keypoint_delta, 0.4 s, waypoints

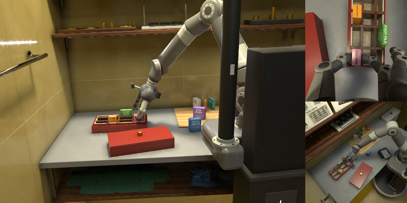R -92 515 1388, -42 91 4, 0 -5 100, 31, tips 0 -28 176, 30 103 172, 0 27 178, -30 103 172. Camera 606, -1 31 95, 100 4 0

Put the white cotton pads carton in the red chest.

R517455512512504487502503497t500497500i500521486m500502500r500519486
